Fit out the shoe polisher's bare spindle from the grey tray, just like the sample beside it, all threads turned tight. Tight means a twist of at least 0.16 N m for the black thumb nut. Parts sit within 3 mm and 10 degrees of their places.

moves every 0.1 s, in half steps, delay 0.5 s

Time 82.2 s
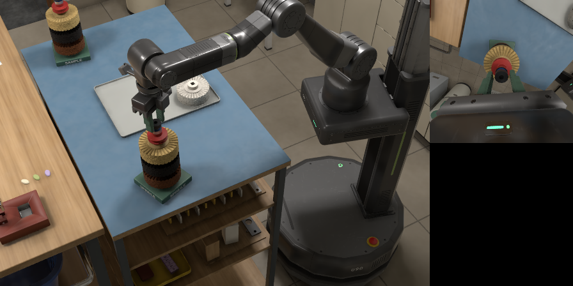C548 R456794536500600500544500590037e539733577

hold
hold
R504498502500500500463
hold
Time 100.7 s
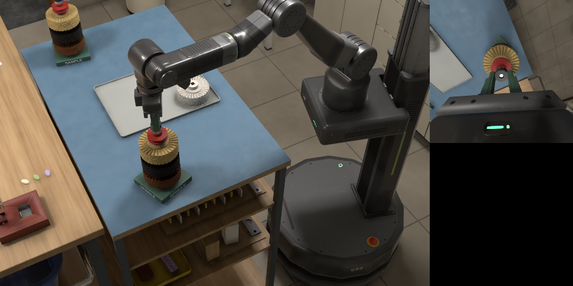C548 R456794536500600500497500400027e540732577

R500498504500612500500
R500498504502610501500
R500498504502610501500
R500498504500612500500
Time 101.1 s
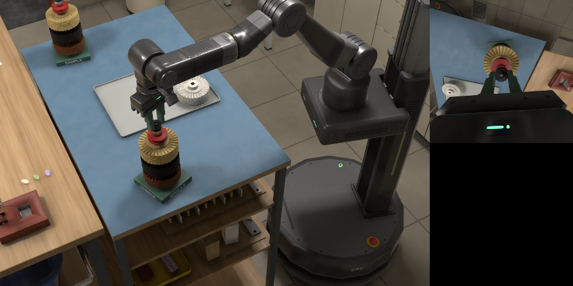C548 R456795536500600500425500434027e540732577

R500498504500604500500
R500498504500564500500
R500498504500524500500
hold
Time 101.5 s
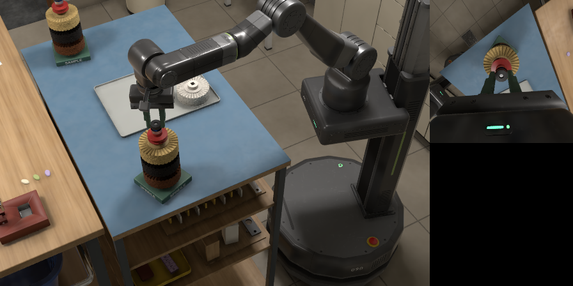C548 R456795536500600500401500510027e540732577

hold
R500498504500498500510
hold
hold
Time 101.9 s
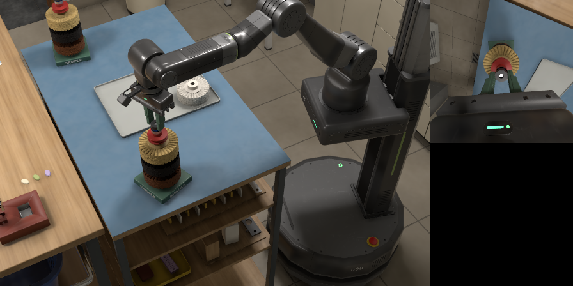C548 R456795536500600500423500563027e540732577

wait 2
R503498503500500500500
R504498502500492500500
R504498502500454500500
R502498501500414500500
R502498501500394500500
